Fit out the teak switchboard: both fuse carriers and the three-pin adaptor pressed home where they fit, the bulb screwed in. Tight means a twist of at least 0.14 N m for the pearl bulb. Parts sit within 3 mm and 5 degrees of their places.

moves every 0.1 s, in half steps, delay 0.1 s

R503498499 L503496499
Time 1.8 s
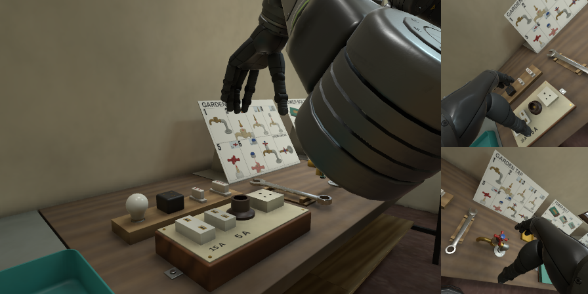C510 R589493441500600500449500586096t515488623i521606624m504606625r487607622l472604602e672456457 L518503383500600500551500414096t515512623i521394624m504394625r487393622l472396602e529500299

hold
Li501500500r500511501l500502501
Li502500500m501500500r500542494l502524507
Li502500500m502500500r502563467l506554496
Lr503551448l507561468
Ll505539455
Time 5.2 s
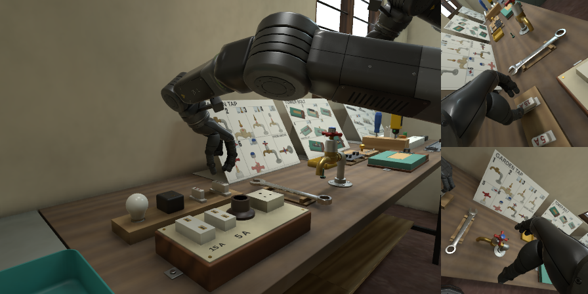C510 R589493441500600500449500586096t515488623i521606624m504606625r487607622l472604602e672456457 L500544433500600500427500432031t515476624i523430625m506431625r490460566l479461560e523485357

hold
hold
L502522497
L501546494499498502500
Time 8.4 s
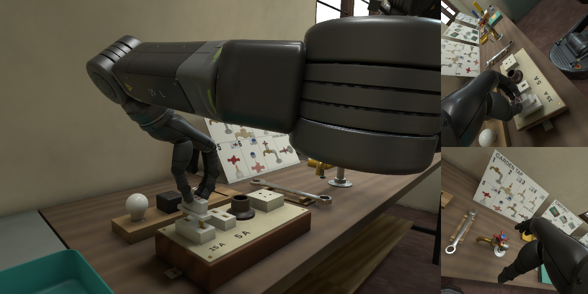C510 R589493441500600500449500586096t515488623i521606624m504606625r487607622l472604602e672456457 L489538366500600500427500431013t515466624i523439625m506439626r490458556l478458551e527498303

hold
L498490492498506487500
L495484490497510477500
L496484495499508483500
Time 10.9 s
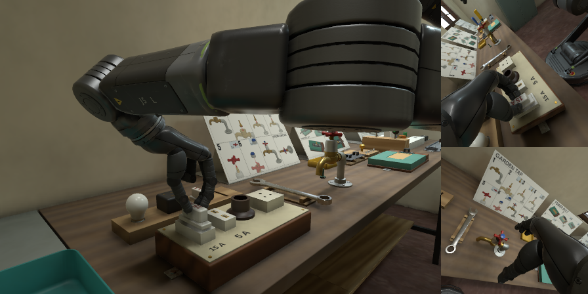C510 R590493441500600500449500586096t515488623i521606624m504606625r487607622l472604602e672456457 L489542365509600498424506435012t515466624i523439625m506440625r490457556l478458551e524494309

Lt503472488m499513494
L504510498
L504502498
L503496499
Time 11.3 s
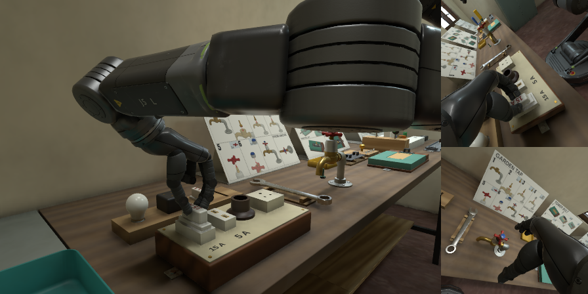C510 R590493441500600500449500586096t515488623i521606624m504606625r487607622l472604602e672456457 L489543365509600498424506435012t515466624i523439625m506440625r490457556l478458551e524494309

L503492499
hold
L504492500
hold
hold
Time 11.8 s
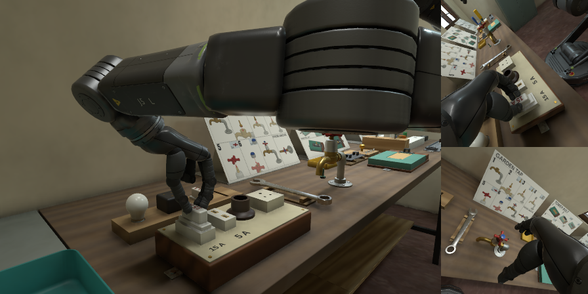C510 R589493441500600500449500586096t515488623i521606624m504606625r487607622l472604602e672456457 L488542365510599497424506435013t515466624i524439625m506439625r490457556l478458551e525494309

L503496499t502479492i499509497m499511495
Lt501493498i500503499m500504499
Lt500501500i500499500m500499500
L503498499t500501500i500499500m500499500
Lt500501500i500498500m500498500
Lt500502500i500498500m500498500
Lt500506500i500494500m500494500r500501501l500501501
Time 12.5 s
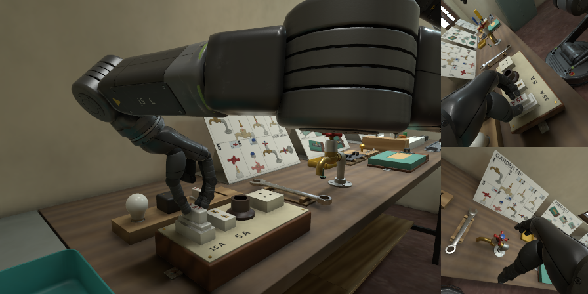C510 R589493441500600500449500586096t515488623i521606624m504606625r487607622l472604602e672456457 L488542365510600497424506435017t516469624i524437625m506437626r490457556l478458551e525494309

Lt500507499i500494500m500494499r500501502
Lt500505500i500496500r500502506l501502505
L505498499r500501504l501501504
Lr500501507l501502504
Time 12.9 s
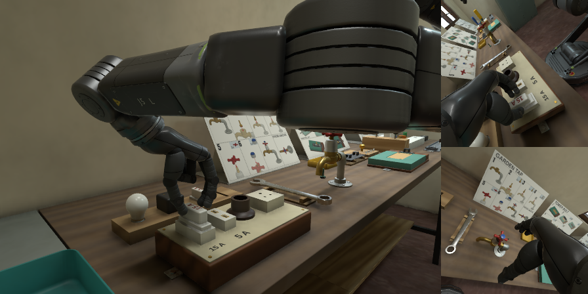C510 R589493441500600500449500586096t515488623i521606624m504606625r487607622l472604602e672456457 L488542365510599497424506435030t515476624i524431625m506431625r490459560l479460554e525494309

Lr500501505l500501504
Lt500499500l500500504
hold
L503486499500498500500r500500501
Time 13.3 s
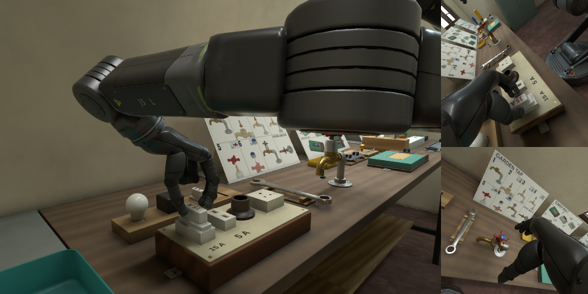C510 R589493441500600500449500586096t515488623i521606624m504606625r487607622l472604602e672456457 L489542365510600497424506435030t515476624i524431625m506431625r490460565l478461559e525494308

L503464499
L502446513500478500500
L501444536499446497500
L501458552499420497500t500498500
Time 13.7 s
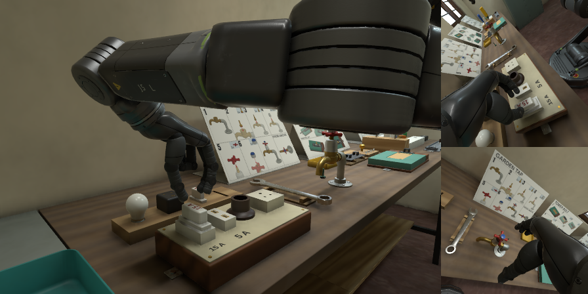C510 R589493441500600500449500586096t515488623i521606624m504606625r487607622l472604602e672456457 L488535367510599498432506427029t515475624i524431625m506431625r490460566l478461560e525493308

L500478558499412497500t500491498i500503499m500504499r500500499l500500499
L500492558499410497500t500498500i500500501m500501500r499500500l501500500
L501496557499410497500t500491498i499504500m500504499r500500498l501500499
L500496554498408499500t500505501i500500501m500499501r500500501l500500501
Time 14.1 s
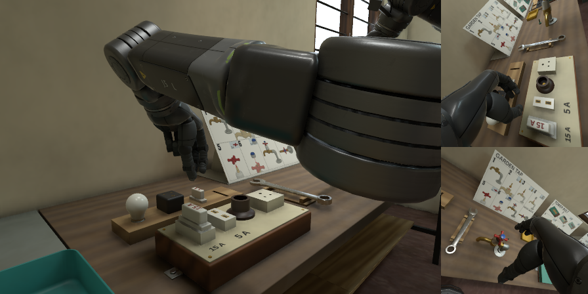C510 R589493441500600500449500586096t515488623i521606624m504606625r487607622l472604602e672456457 L488531379512599504488505401023t515470624i524432625m506433625r490460566l479461559e528501300

L501496552498408499500
L500496549497410501500r500500501
L500496549496410500500
L500498549496410500500
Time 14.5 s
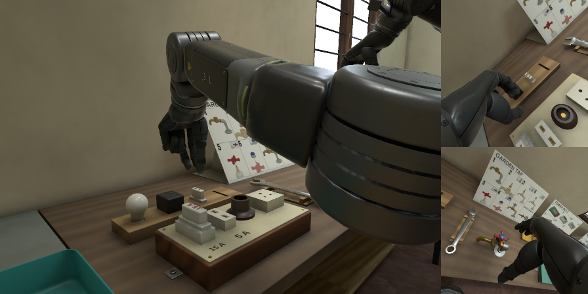C510 R589493441500600500449500586096t515488623i521606624m504606625r487607622l472604602e672456457 L487531390509599508552503414027t515474624i524433626m506432625r490460566l478461560e529507298

L503498549496410500500e480428544
L502498550496410500500
L503500553496410500500
L499502551496408500500
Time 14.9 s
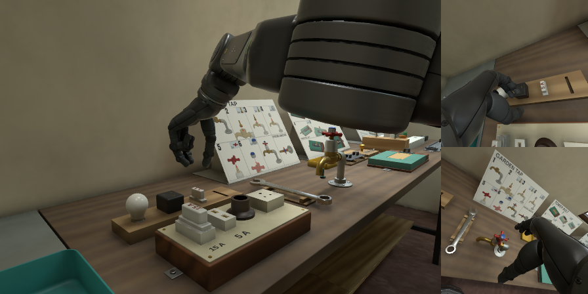C510 R589493441500600500449500586096t515488623i521606624m504606625r487607622l472604602e672456457 L487531400504600509593499462027t515474624i524433626m506432625r490460566l478461560e526492307

L501510552494408499500
L501520552494410499500e503440649
L499530551491410499500e509470658
L500542547491416499500e513498651
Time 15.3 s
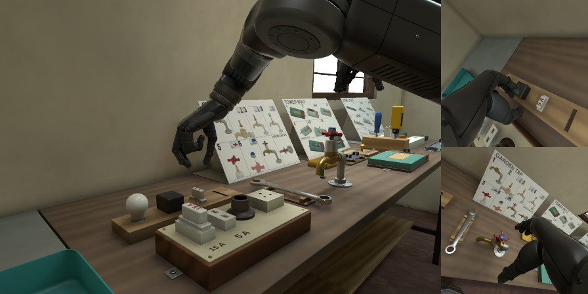C510 R590493441500600500449500586096t515488623i521606624m504606625r487607622l472604602e672456457 L486535411500600505596498527027t515474624i524433626m506432625r490460566l478461560e525473334

L502550543493424500500
L501540529495446501500
L502518513497476501500
hold
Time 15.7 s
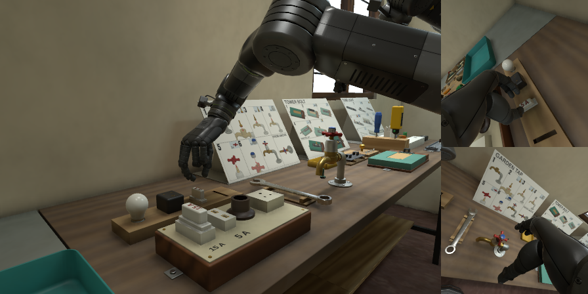C510 R589493442500600500449500586096t515488623i521606624m504606625r487607622l472604602e672456457 L486544419499600499573501568027t515474624i524433626m506432625r490460566l478461560e528476363

hold
L503496499502500501500
hold
hold
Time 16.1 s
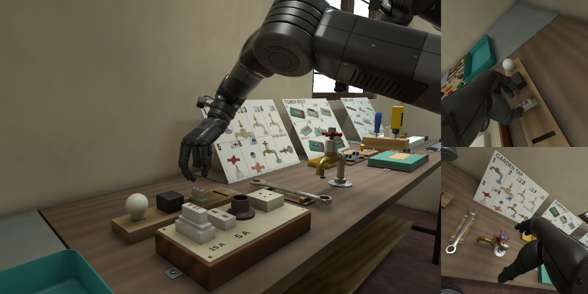C510 R589493441500600500449500586096t515488623i521606624m504606625r487607622l472604602e672455457 L486544419499600500573500569027t515474624i524433626m506432625r490460566l478461560e528476363

L501522498
L501546498501502498500
L501546498
L501530498t500496500i500504500m500503500
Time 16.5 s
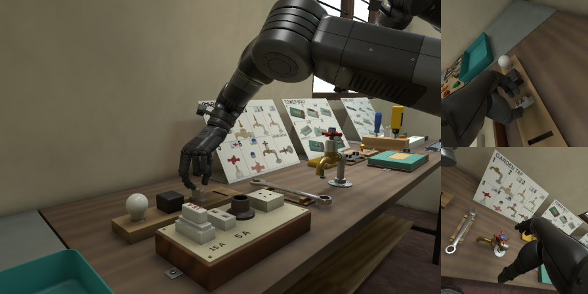C510 R589493441500600500449500586096t515488623i521606624m504606625r487607622l472604602e672456457 L486551419500600500573500568027t515474624i524433626m506432625r490460566l478461560e527478364

L503516499t500494500i500506500m500505500
L504510498i500506500m500505500
L503502499t500495500i500506500m500505500
Lt500496500i500506500m500505500
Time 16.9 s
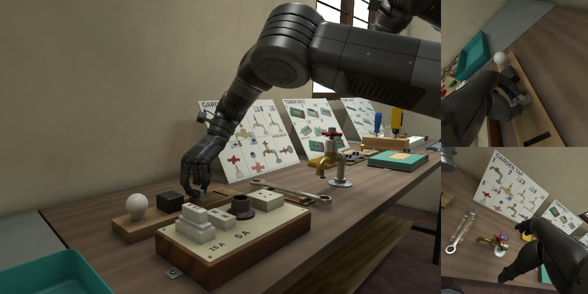C510 R589493441500600500449500586096t515488623i521606624m504606625r487607622l472604602e672456457 L486555419500600500573500568016t516469624i524439626m506437625r490460566l478461560e527480364

Lt499496500i500507500m500505500
Lt499500500i500502499m500505500
L503492499t500496499i499504499m500502499l501500499
L504470498t502487496i498507497m500505497r500500498l501500498
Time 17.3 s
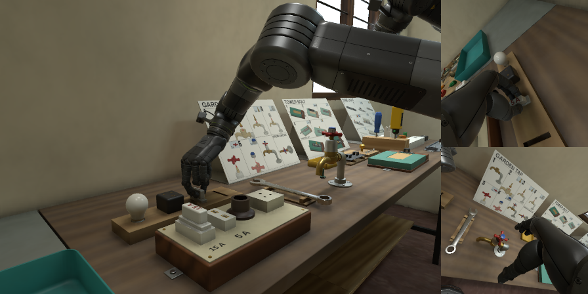C510 R589493441500600500449500586096t515488623i521606624m504606625r487607622l472604602e672456457 L486555419500600501573500568012t515469625i524443626m506442626r490460566l478461560e527480364

L504440493t503478492i498510496m500507495r500500497l501500497
L508404479t503476491i498512495m500509495r500500497
L515388460m499509496r500500497l501500497
L524410426t502478492r500500497
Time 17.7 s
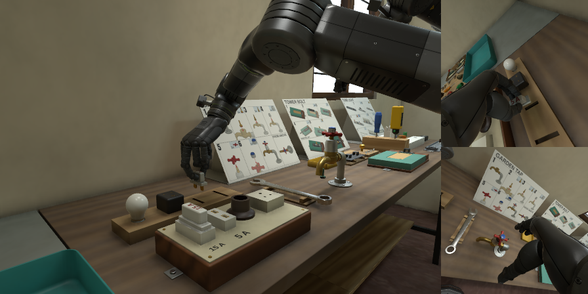C510 R589493441500600500449500586096t515488623i521606624m504606625r487607622l472604602e672456457 L486540416500600501573500568009t515466624i524443626m507442625r490460563l479461557e527475360

L534448394498500499500r500500497l500500498e488484389
L538476376t503478492r500500497l500500498e492494375
L538492373e504494374
L539504378r500499497l500499498e515492383
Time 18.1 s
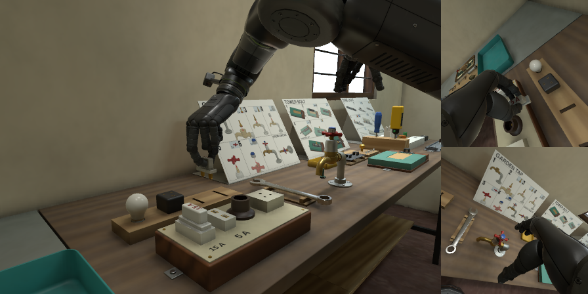C510 R589493441500600500449500586096t515488623i521606624m504606625r487607622l472604602e672456457 L493530394500600501574500568009t515466624i524443626m506442625r490460560l479461554e526469338

L536516391e519498399
L525532428e513500440
L514544466r500499499l500499498
L505532489
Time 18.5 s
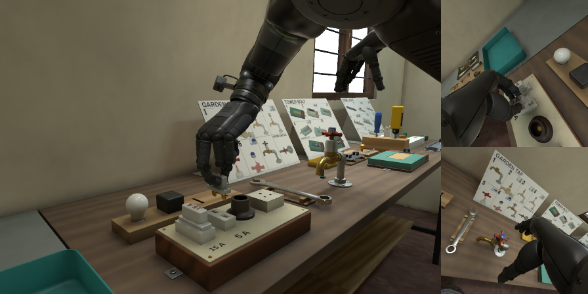C510 R590493441500600500449500586096t515488623i521606624m504606625r487607622l472604602e672456457 L499537375500600501574499568009t515466624i524443626m506442625r490459557l478459552e529469317

L502512497
Lr499499499
hold
hold
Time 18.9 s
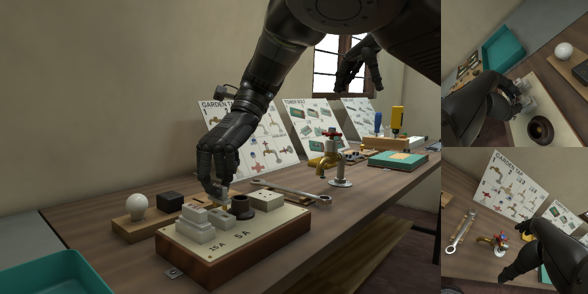C510 R589493441500600500449500586096t515488623i521606624m504606625r487607622l472604602e672456457 L499539374500600500573500568009t515466624i524443626m506442625r490458556l478459551e529470316

hold
L504502498501492503500
L505506499500486504500
L505508499500488504500
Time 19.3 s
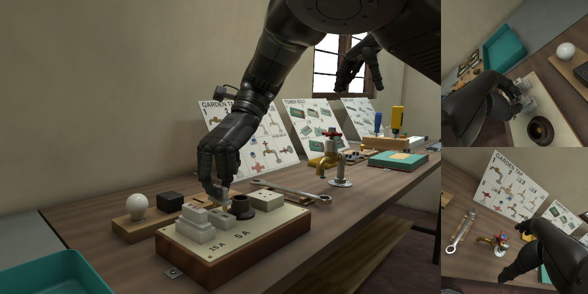C510 R589493441500600500449500586096t515488623i521606624m504606625r487607622l472604602e672456457 L499539374499600500571500571009t515466624i524443626m506442625r490458556l478459551e529470317

L503506499
L503506499500500500500
L503506499
L503508499
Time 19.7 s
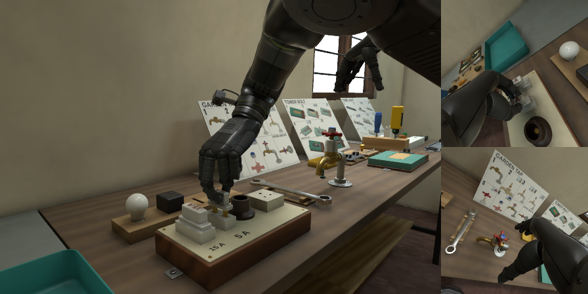C510 R589493441500600500449500586096t515488623i521606624m504606625r487607622l472604602e672456457 L499541374498600500568501573009t515466624i524443626m506442625r490458556l478459551e528470319

L503508499
hold
hold
Lt504478492r500499499
hold
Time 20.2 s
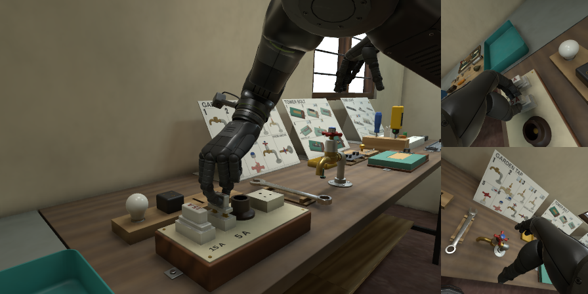C510 R590493441500600500449500586096t515488623i521606624m504606625r487607622l472604602e672456457 L499542374498600500569501573009t515466624i524443626m506442625r490458556l478459551e528470319

L503502499t505475490i497514495m500511495
L503508499t505472488i496515494m500513494
L503514499
L503518499
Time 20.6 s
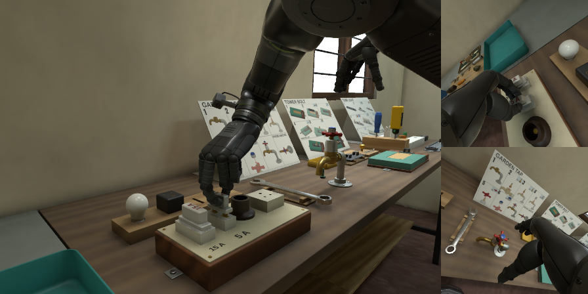C510 R590493441500600500449500586096t515488623i521606624m504606625r487607622l472604602e672456457 L499543374498600500569501573008t515466624i524443626m507442625r490457556l478459551e528470319

L504520498m498513494
L504522498
L502524497
L501520498
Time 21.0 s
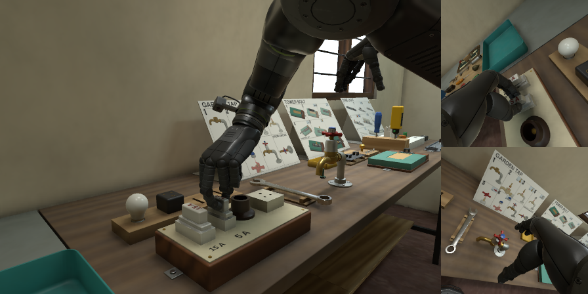C510 R590493441500600500449500586096t515488623i521606624m504606625r487607622l472604602e672456457 L499545374497600500569502573008t515465624i522443626m506442625r490457556l478459551e528471320

Lt504473489i498516494
L504510498
L504502498
L503496499
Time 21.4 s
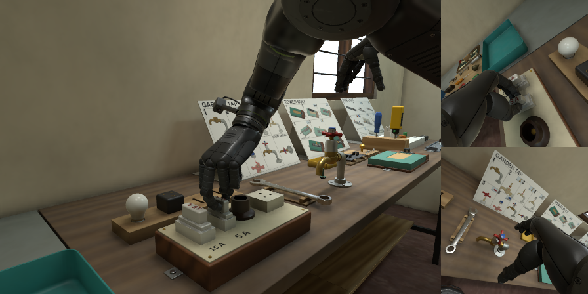C510 R590493441500600500449500586096t515488623i521606624m504606625r487607622l472604602e672456457 L499545374498600500569502573008t515466624i523443626m506442625r490457556l478459551e528471320

L503492499
L503490499
hold
hold
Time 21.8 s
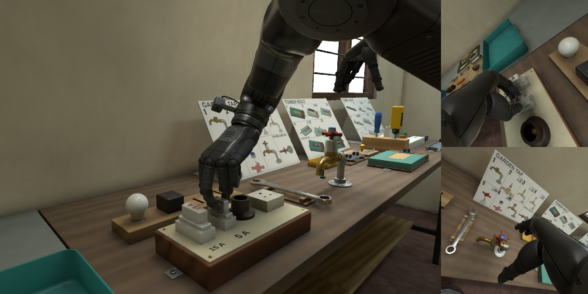C510 R589493441500600500449500586096t515488623i521606624m504606625r487607622l472604602e672456457 L499545374498600500569501573008t515466624i523443626m506442625r490457556l478459551e528471319

L503496499t502485495i499508497m499506497
L503498499t499500500i500501500m500501500
Lt500501500i500499500m500499500
Lt500501500i499498500m500498500
Lt500501499i499498499m500498499
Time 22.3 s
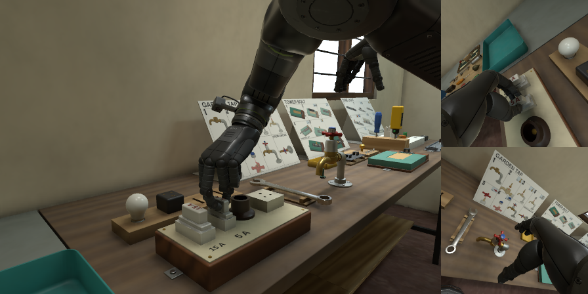C510 R590493441500600500449500586096t515488623i521606624m504606625r487607622l472604602e672456457 L499545374498600500569501573012t514468625i524442626m506441626r490457556l478459551e528470319

Lt500502500i500497500m500497500
Lt500507500i500491500m500493500r500501504l500500502
Lt501505500m500494500l500501503
Lt501503500i500495499r500502507l501502506
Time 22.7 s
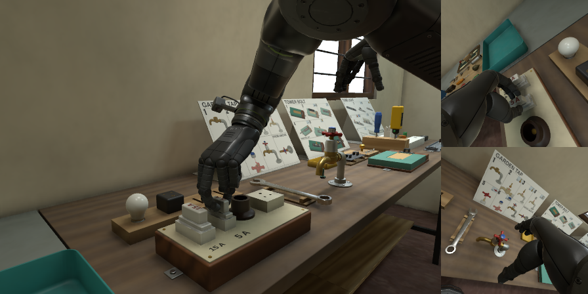C510 R589493441500600500449500586096t515488623i521606624m504606625r487607622l472604602e672456457 L499545374498600500569501573022t514472624i523436626m506435625r490458558l478459552e528470320

L503494499l500501504
L503474499r500499503
L500452504t500499500r500500502l500500502
L474444531500502500500r500500502
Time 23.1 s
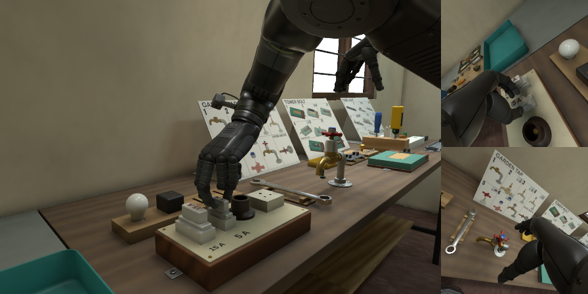C510 R589493441500600500449500586096t515488623i521606624m504606625r487607622l472604602e672456457 L499542374498600500569501573026t515474624i523433625m506433625r490459563l478460557e528470319

L447450559500504500500t500503500i501497500m500497500r500501503
L426468584500504500500t500509500i501491500m500491500l501500501
L417488594501506498500t500514500i500486500m500486500l501500501
L417512594501506498500t500514500i500487500m500487500
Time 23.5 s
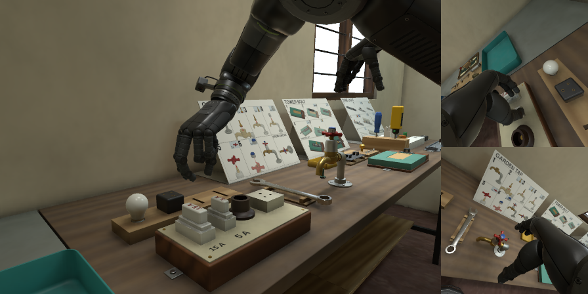C510 R590493441500600500449500586096t515488623i521606624m504606625r487607622l472604602e672456457 L487533387499600500570501571037t515479624i524427625m506427625r490459566l479461558e529464330

L425530585500506500500t500509500l500500501
L444544562m500496500
L463548541
L481532519503502502500
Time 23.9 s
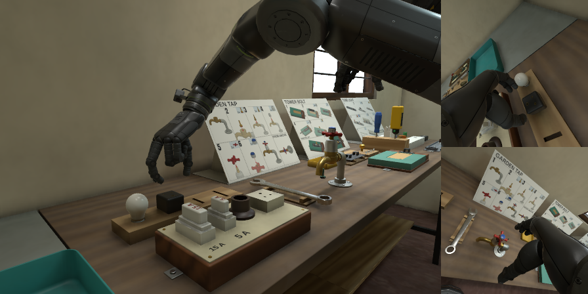C510 R589493441500600500449500586096t515488623i521606624m504606625r487607622l472604602e672456457 L473541403501600499572500569058t515490624i524417625m506417625r490459566l478461559e528469353

hold
hold
hold
L503524499
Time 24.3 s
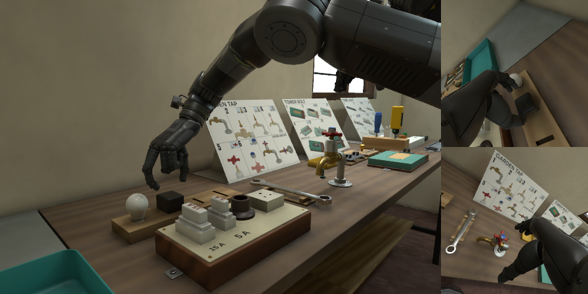C510 R590493441500600500449500586096t515488623i521606624m504606625r487607622l472604602e672455457 L471544405500600500573500568059t515490624i524417625m506416625r490459566l478461559e527472356

L503548499
L504548498
L503530499t500496500i500503500m500503500
L503516499t500494500i500505500m500505500
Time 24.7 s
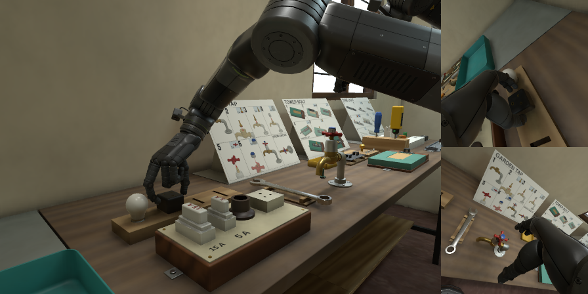C510 R589493441500600500449500586096t515488623i521606624m504606625r487607622l472604602e672456457 L471552405500600500573500568059t515490624i524417625m506416625r490459566l478461559e526475357

L503508499i500505500m500505500
L503502499t500496500i500505500m500505500
Lt500496500i500505500m500505500
Lt500496500i500505500m500505500
